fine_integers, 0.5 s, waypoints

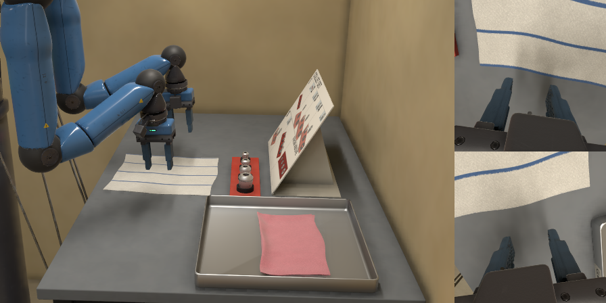R 335 -35 106, 7 5 -100, 98 -21 6, 48. L 398 254 107, 9 1 -100, -98 21 -8, 47. Base. Camera 382 -1504 711, 9 93 -36, 100 -9 1
33541,-3467,10570,24378,19728,1356,4783,39769,25405,10746,-19329,23788,-684,4731,0,0,0

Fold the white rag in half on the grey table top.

33367,-3344,10654,24344,19707,1371,4783,39586,25521,10801,-19324,23774,-750,4731,-2066,1446,472
